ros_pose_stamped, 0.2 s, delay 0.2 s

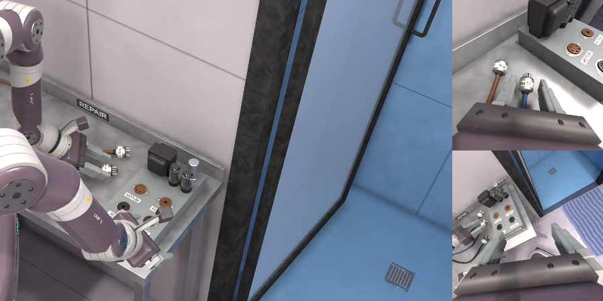R 399 29 203, 41 51 -76, 54 -81 -25, 94. L 328 385 34, 77 -1 -64, -10 -99 -10, 46. Camera 294 -694 1227, 21 66 -72, 97 -19 11
right_pose: {position: {x: 0.3993, y: 0.0291, z: 0.2031}, orientation: {x: -0.909, y: -0.232, z: -0.277, w: 0.207}}
right_gripper: {position: 0.0940}
left_pose: {position: {x: 0.3283, y: 0.3852, z: 0.0336}, orientation: {x: -0.904, y: 0.067, z: -0.422, w: 0.024}}
left_gripper: {position: 0.0460}

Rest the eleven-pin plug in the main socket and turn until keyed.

right_pose: {position: {x: 0.3993, y: 0.0287, z: 0.2031}, orientation: {x: -0.909, y: -0.232, z: -0.278, w: 0.208}}
left_pose: {position: {x: 0.3330, y: 0.3851, z: 0.0221}, orientation: {x: -0.903, y: 0.069, z: -0.423, w: 0.027}}
